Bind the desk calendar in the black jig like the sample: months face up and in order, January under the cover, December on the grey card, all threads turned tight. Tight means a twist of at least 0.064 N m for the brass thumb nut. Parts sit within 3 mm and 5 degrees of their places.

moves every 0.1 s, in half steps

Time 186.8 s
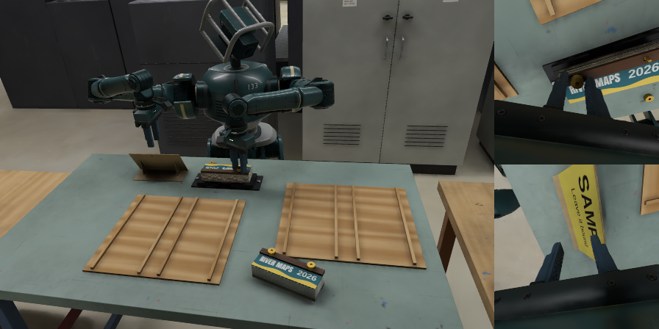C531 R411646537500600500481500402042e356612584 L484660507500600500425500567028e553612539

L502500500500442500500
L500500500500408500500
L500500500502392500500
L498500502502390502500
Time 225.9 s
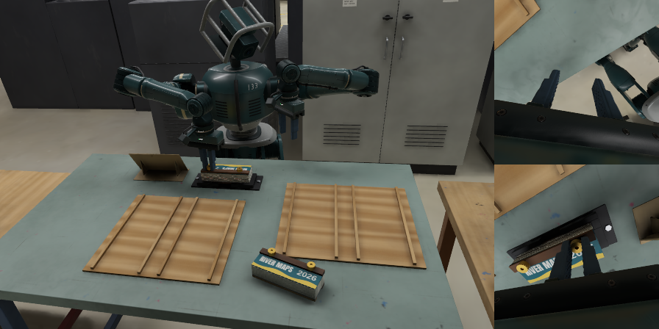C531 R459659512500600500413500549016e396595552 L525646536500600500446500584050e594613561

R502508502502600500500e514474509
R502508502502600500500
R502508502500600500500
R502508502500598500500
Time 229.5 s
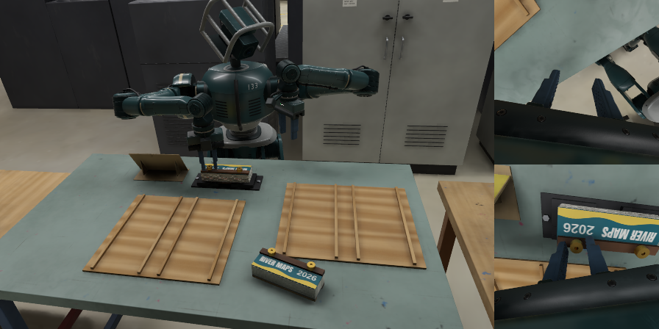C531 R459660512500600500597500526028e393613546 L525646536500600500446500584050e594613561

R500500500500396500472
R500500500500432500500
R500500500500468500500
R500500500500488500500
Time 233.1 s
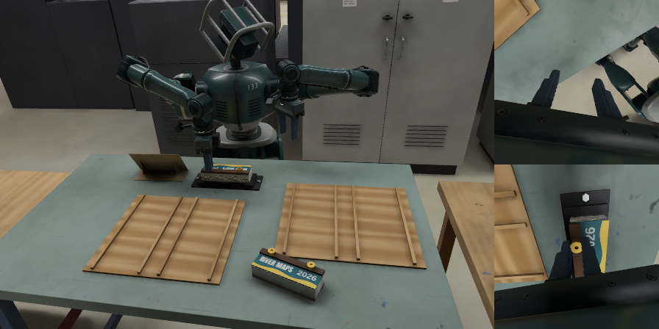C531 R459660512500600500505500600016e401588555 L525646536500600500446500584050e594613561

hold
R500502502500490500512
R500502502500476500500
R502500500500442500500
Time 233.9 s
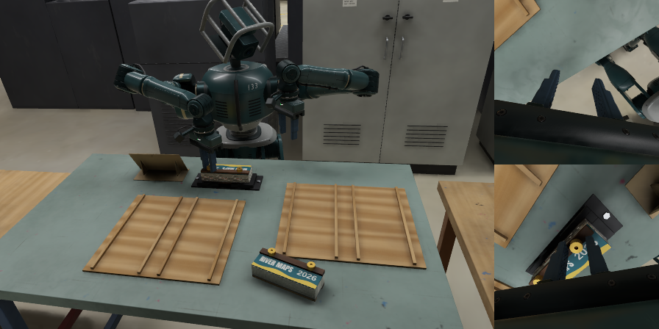C531 R459660512500600500424500564028e397593553 L525646536500600500446500584050e594613561

R500498500500390500500
R500500500500390500500
R500500500500390500500
R500500500500390500500e494518493
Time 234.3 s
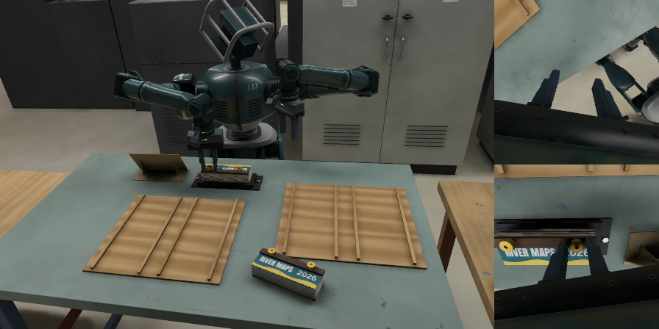C531 R459660512500600501401500487028e395599550 L525646536500600500446500584050e594613561

R500500500498390500500
R500500500498390500500
R500500500500390500500
R500500500500392502500
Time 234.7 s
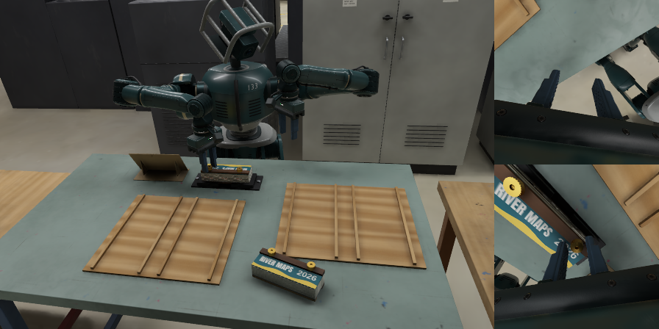C531 R459660512500600500442500419028e394603549 L525646536500600500446500584050e594613561

R500500500500390500500e499514494
R500502500500390500500
R500500500500390500500
R500500500500390500500
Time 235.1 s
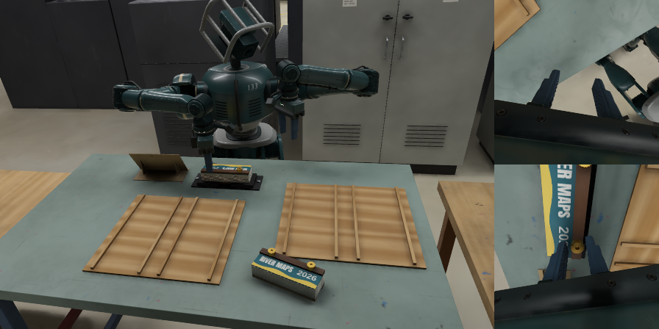C531 R459660512500600500521500402028e393607547 L525646536500600500446500584050e594613561

R500500500500390500500
R500500500498390500500e499512496
R500500500498390500500
R500500500500388500500
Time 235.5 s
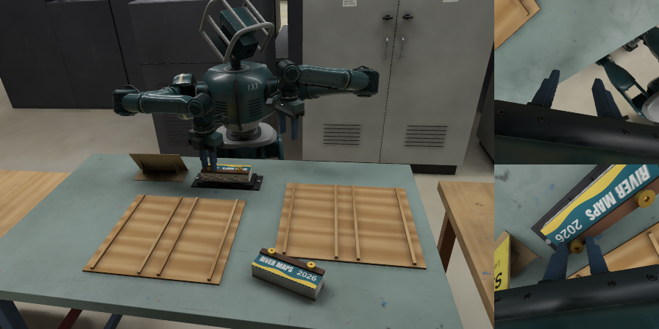C531 R459660512500600500586500449028e393610546 L525646536500600500446500584050e594613561

R500502500500388502500
R500500500500390502500e501510496
R500500500500390500500
R500500500500390500500
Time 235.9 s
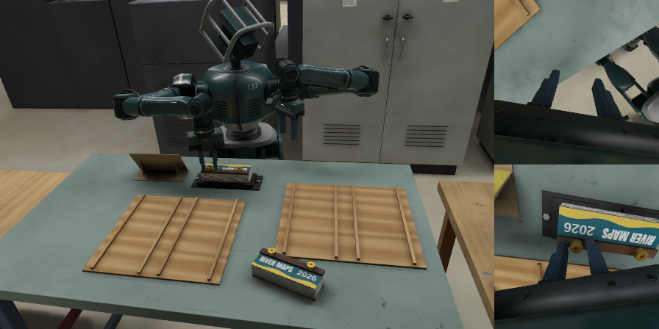C531 R459660512500600500596500529028e393614545 L525646536500600500446500584050e594613561

R500502500500398500472
R502500500500430500500
R500500500500466500500e502498500
R500500500500490500500
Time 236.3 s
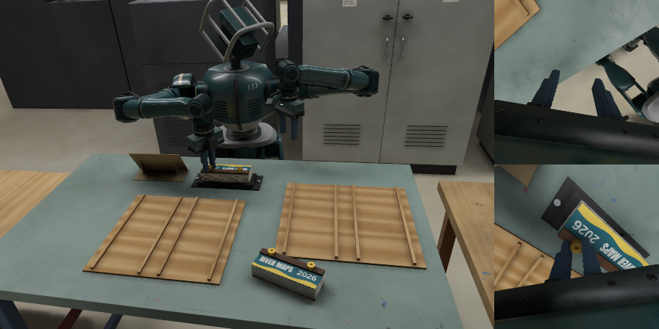C531 R459660512500600500574500567016e393616545 L525646536500600500446500584050e594613561

hold
hold
R500500500500526500500
R500500500500556500500
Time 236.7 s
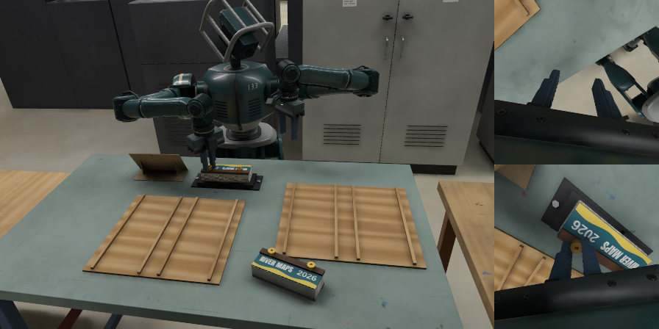C531 R459660512500600500582500557016e393615545 L525646536500600500446500584050e594613561

R500500500500584500500
R500500500500600500500
R500500500500610500500e499480506
R500500500500612500500
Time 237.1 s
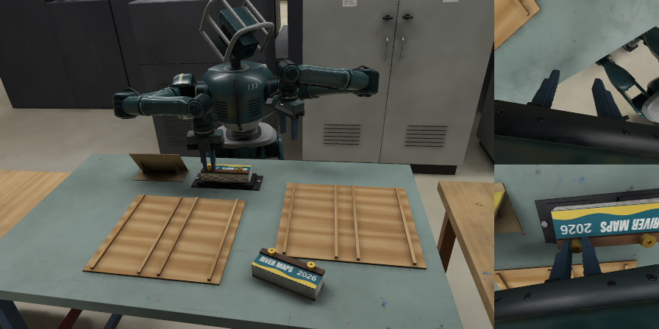C531 R459660512500600500599500485016e393613546 L525646536500600500446500584050e594613561

R500500500500612500500
R500500500500612500500
R500500500500610500500
R500500500500612500500e501482506
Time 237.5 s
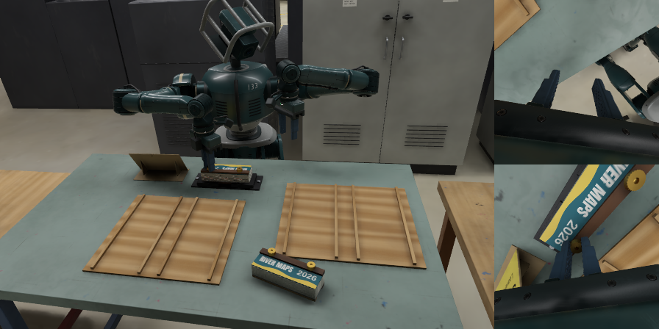C531 R459660512500600500555500416016e393610546 L525646536500600500446500584050e594613561

R500500500500612500500
R500500500500610500500
R500500500500610498500e502480508
R500500502500612498500
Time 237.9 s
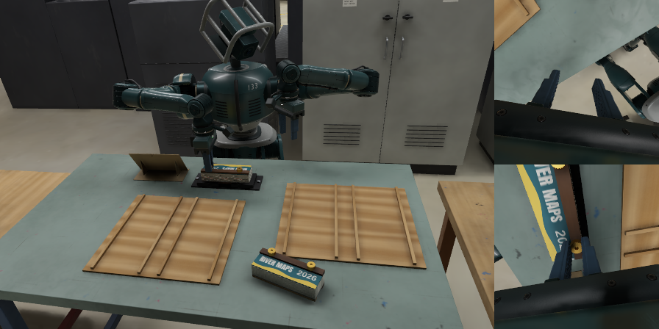C531 R459660512500600500475500403016e393606548 L525647536500600500446500584050e594613561

R500500502500612500500
R500500500502612500500
R500500500502610498500e506478507
R500500502500610500500
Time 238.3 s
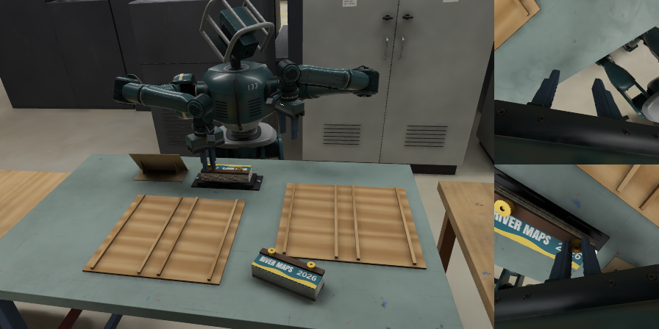C531 R459660512500600500411500454016e394602549 L525646536500600500446500584050e594613561

R500500502500610500500
R500500500500612500500
R500500500502610500500
R500500500502612498500e510476510
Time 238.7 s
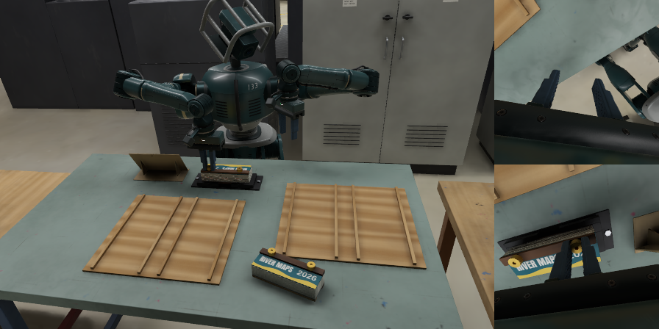C531 R459660512500600500406500534016e396597551 L525646536500600500446500584050e594613561

R500500502500612498500
R502500502500612500500
R502502500500612500500
R500502500502608500500
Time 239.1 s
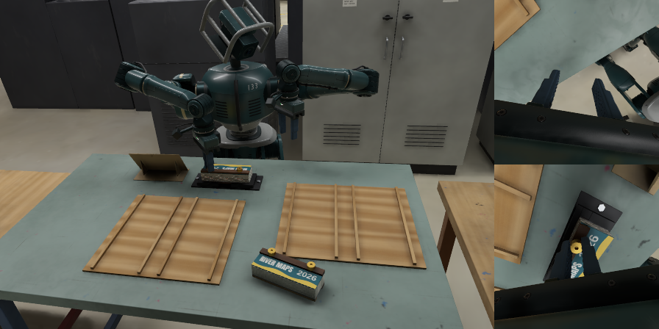C531 R459660512499600500464500593016e398592553 L525646536500600500446500584050e594613561

R500502500502590498500
R500502500500566500500e512480509
R500500502500538500500
hold
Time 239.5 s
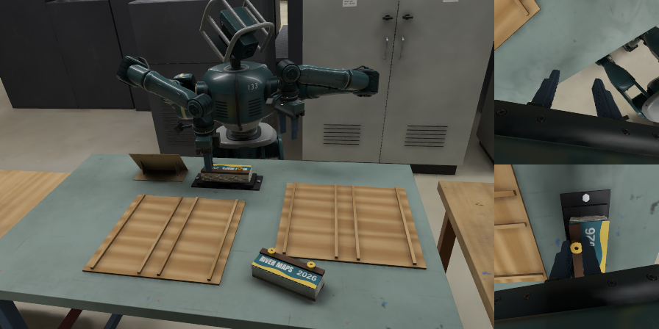C531 R459660512500600500505500600016e400588555 L525646536500600500446500584050e594613561

hold
hold
R500502500500492500512
R500502500500478500500
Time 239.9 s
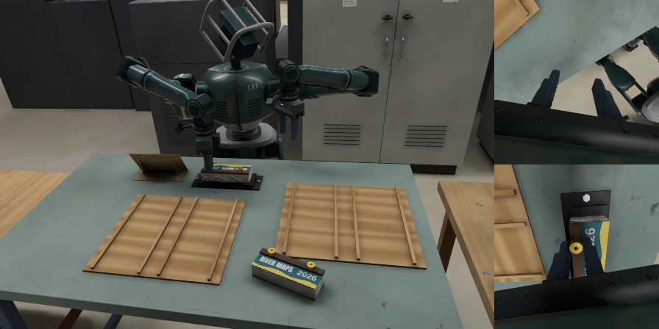C531 R459660512500600500503500600020e400588555 L525646536500600500446500584050e594613561

R500500500500444500500
R500498500500410500500
R500500500500394502500
R500500500500390502500
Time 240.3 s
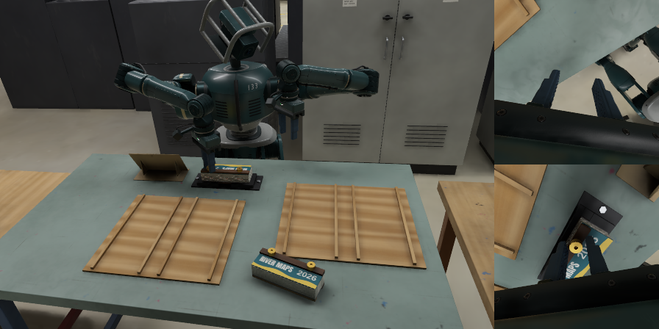C531 R459660512499600500438500579028e398592553 L525646536500600500446500584050e594613561

R500500500500390500500
R500500498500390500500e490520492
R500500500500390500500
R500500500500388500500
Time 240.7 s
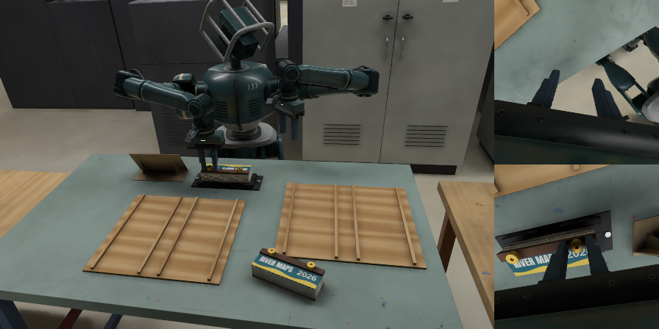C531 R459660512500600500400500508028e396597551 L525646536500600500446500584050e594613561

R500500500500388500500
R500500500500390500500
R500500500500392500500e497514495
R500500500498390500500
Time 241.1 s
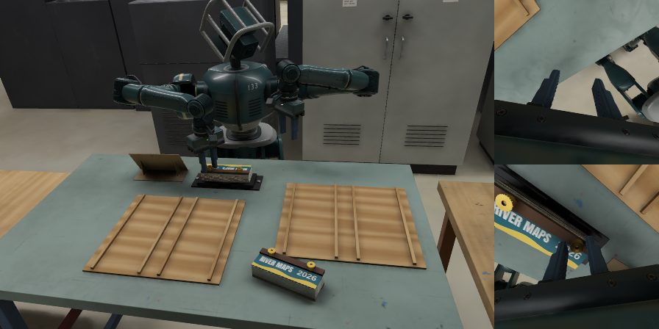C531 R459660512500600500427500432028e394602549 L525646536500600500446500584050e594613561

R500500500498390500500
R500500500500390500500
R500502500500390502500
R500500498500390500500e499514494
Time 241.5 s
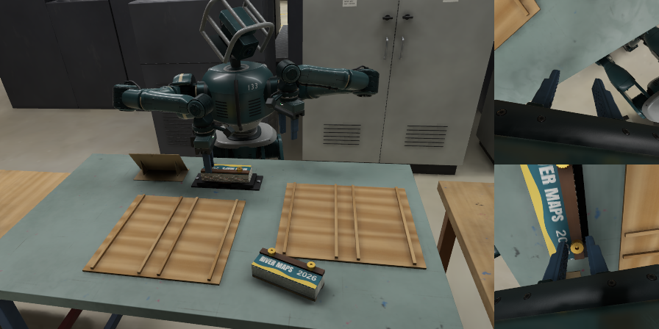C531 R459660512500600500489500401028e393607548 L525646536500600500446500584050e594613561

R500500500500388500500
R500500500500390500500
R500502500500390500500
R500500500500388500500
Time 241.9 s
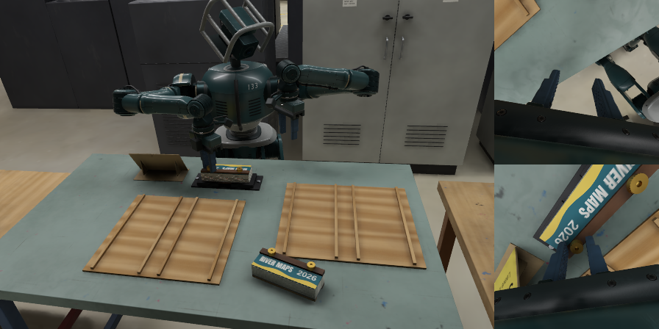C531 R459660512500600500574500433028e393610546 L525646536500600500446500584050e594613561

R500500500498390500500e500508498
R500500500498390502500
R500500500500390502500
R500500500500390500500
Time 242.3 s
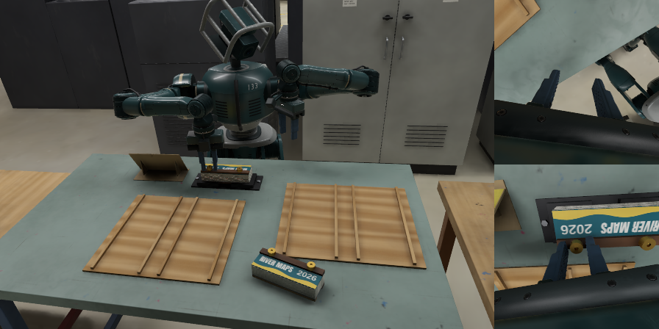C531 R459660512500600500600500509028e393613546 L525646536500600500446500584050e594613561

R500500500500390500500
R500500500500396500472e500508498
R502500500500430500500
R500500500500468502500
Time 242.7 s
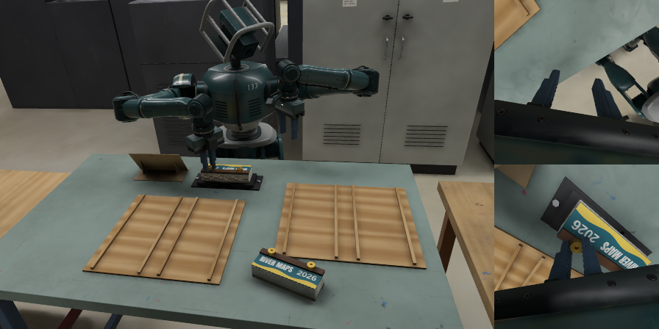C531 R459660512500600500576500565016e393615545 L525646536500600500446500584050e594613561

R500500500500488502500
hold
hold
R500500500500528500500
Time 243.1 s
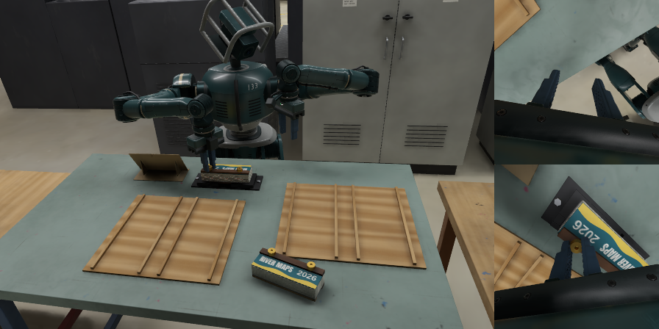C531 R459660512500600500575500566016e393615545 L525646536500600500446500584050e594613561

R500500500500556500500
R500500500500582500500
R500500500500600500500
R500500502500610500500e497482507
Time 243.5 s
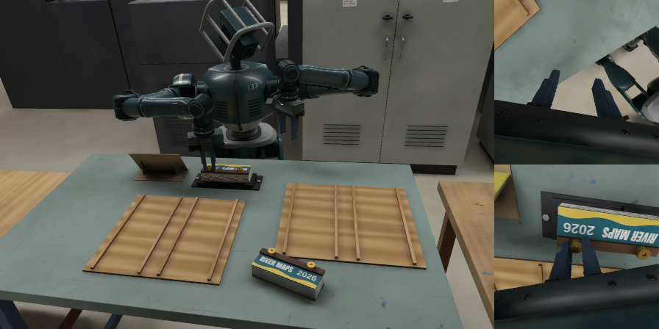C531 R459660512500600500600500506016e393614545 L525646536500600500446500584050e594613561

R500500502500612500500
R500500500500610500500
R500500500500610498500
R500500500500612498500e499482506
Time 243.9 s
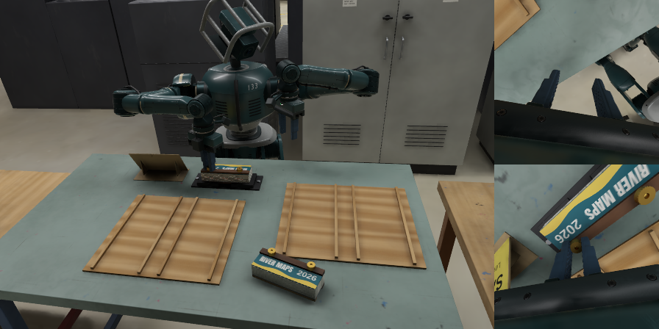C531 R459660512500600500572500430016e393611546 L525646536500600500446500584050e594613561

R500502500502612500500
R500502500502612500500
R500502502500610500500
R500502502500612500500e502480508
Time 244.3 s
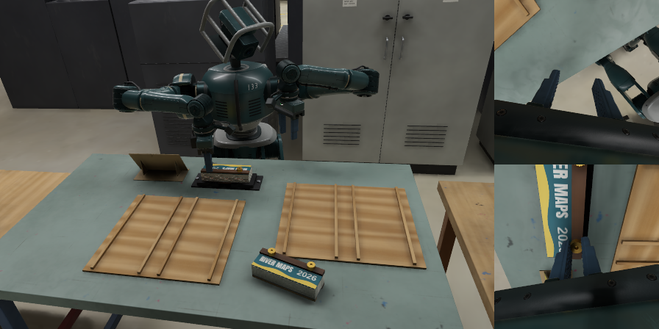C531 R459660512499600500496500400016e393607547 L525646536500600500446500584050e594613561

R502502500500612500500
R502502500500612500500
R502502500500612498500
R500502500500612498500
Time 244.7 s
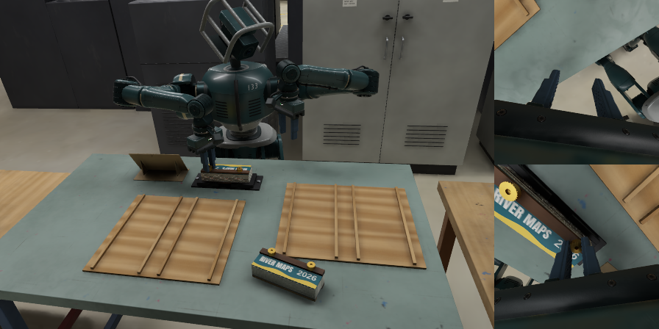C531 R459660512500600500423500436016e394603549 L525646536500600500446500584050e594613561

R500502500500612500500e506476509
R500502500500614500500
R502502500500612500500
R500502500500610498500
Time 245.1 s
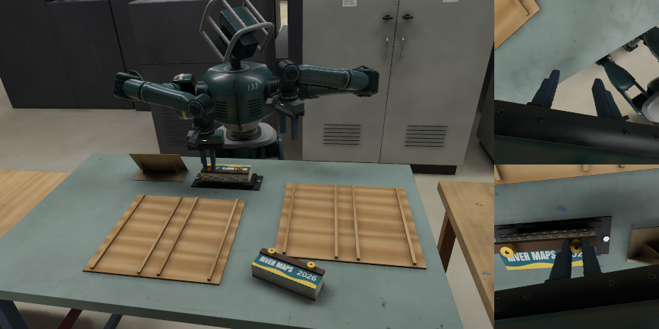C531 R459660512499600500401499515016e395599550 L525646536500600500446500584050e594613561

R500502500500612498500
R500502500500612500500e510474510
R500502500502612500500
R500502500502610500500
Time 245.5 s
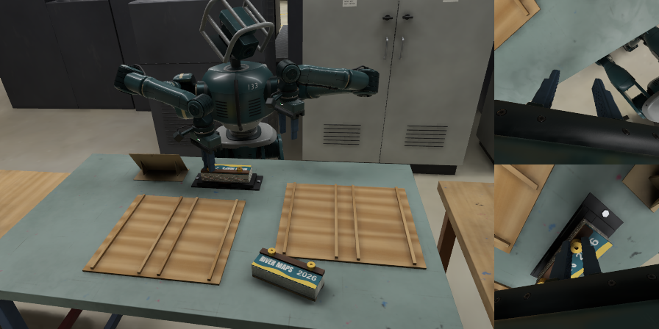C531 R459660512500600500445500583016e397594552 L525646536500600500446500584050e594613561

R500502500500608500500
R500502500500592500500e513476511
R500502500500570500500
R500502500500538500500
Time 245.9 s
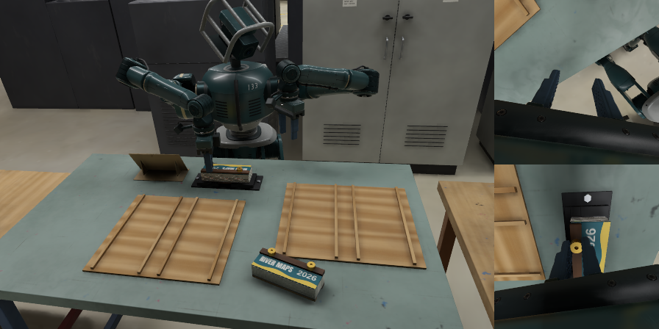C531 R459660512499600500503500600016e400589555 L525646536500600500446500584050e594613561

hold
hold
R500502500500492500512
R500502500500478500500
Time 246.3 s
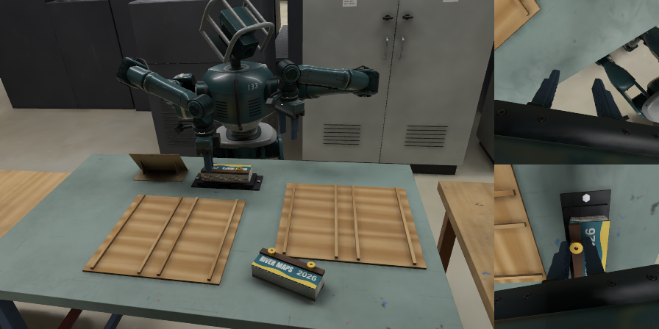C531 R459661512499600500501500600025e400589555 L525646536500600500446500584050e594613561

R500500500500442500500
R500498500500408500500
R500500500500392500500
R500500500500390500500
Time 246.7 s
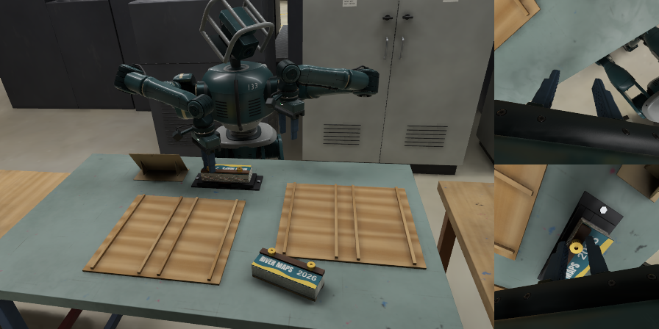C531 R459661512500600500438500578028e397593553 L525646536500600500446500584050e594613561

R500500500500390500500e492520492
R500500500500392500500
R500500500498388500500
R500500500498388500500
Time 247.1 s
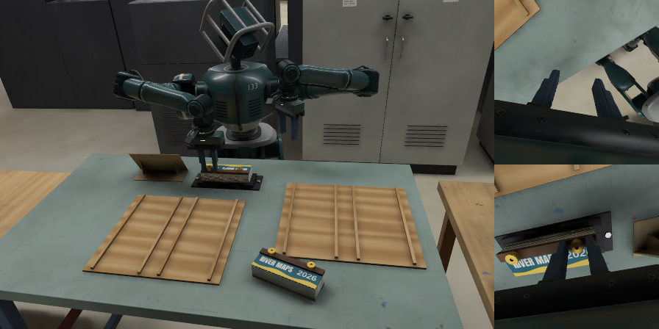C531 R459661512500600500400500507028e395598551 L525646536500600500446500584050e594613561

R500500500500390500500
R500500500500392500500e496516493
R500500500500392502500
R500500500500390500500
